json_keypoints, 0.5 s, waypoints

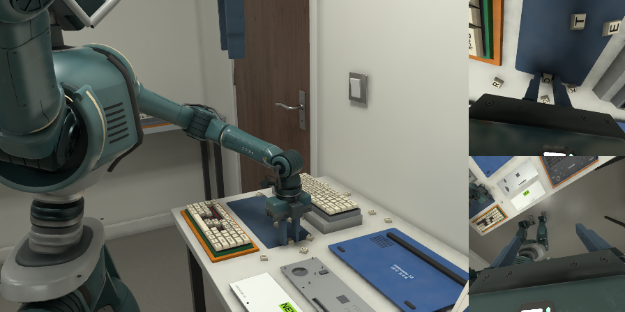R 330 -254 552, 0 0 -100, 0 -100 0, 110. L 487 162 15, 0 0 -100, 94 33 0, 25. Base. Camera 276 -852 599, 8 94 -32, 99 -10 -6
{"right": {"points": [329.8, -253.9, 671.6, 329.8, -188.9, 551.6, 329.8, -318.9, 551.6]}, "left": {"points": [486.8, 162.0, 135.4, 508.3, 169.6, 15.4, 465.8, 154.5, 15.3]}, "base": [0.0, 0.0, 0.000]}

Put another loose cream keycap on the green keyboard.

{"right": {"points": [329.8, -253.9, 670.8, 329.8, -188.8, 550.8, 329.8, -318.8, 550.7]}, "left": {"points": [485.5, 163.3, 143.2, 499.6, 168.2, 23.2, 472.1, 158.4, 23.2]}, "base": [-0.2, -0.2, 0.000]}
